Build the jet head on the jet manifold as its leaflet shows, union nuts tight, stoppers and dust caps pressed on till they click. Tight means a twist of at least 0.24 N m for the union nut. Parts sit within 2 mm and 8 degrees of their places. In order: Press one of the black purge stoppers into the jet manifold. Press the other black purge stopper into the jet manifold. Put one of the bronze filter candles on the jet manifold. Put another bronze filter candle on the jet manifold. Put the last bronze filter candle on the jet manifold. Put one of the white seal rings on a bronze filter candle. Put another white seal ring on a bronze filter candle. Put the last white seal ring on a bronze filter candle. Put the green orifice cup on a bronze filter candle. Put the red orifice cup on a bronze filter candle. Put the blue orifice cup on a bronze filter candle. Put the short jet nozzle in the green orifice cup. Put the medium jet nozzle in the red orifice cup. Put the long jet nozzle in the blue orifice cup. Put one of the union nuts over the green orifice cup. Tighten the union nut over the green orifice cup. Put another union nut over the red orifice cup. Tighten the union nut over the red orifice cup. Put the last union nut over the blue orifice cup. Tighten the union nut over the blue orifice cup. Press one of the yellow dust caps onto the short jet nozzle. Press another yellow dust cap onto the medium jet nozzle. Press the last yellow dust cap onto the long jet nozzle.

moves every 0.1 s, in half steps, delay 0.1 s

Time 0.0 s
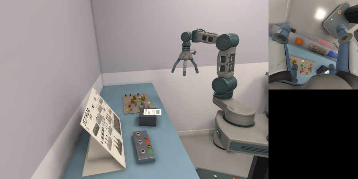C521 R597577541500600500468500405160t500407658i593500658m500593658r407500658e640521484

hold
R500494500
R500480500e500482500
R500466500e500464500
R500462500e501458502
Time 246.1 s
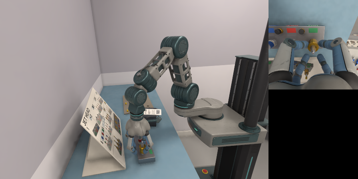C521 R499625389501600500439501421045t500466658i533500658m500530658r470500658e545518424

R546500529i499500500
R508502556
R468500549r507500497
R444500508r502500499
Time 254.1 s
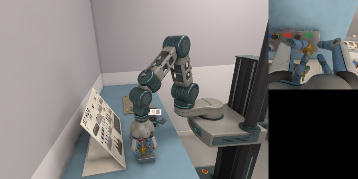C521 R503625387500600500439500421043t500468658i530500657m500530657r469500658e547517425

R500500506500468500500t500501500
R500500497500464500500t500499500
R498500501500464500500t500499500
R500500503500464500500
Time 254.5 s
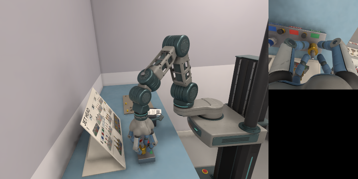C521 R503625390500600500457500410041t500470657i530500657m500531657r469500658e547517427

R502500499500472500500
R502500499500486500500
hold
hold
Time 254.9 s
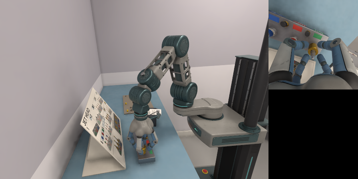C521 R503625390500600500475500403042t500470657i530500657m500531657r469500658e547517428

hold
Rt500505500i495500500m500496500r505500500
hold
Rt500505500i495500500r505500500
Rt500505500i495500500m500496500r505500500
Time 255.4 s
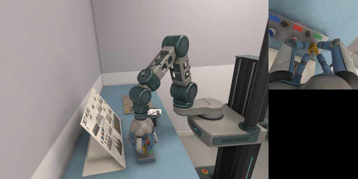C521 R503625390500600500475500403036t500473657i527500658m500528657r472500658e547517428

Rt500505500i495500500m500496500r505500500
Rt500505500i495500500m500496500r505500500
Rt500499500i499500500m500496501r502500500
Rt500499499i500500499m500496500r500500499
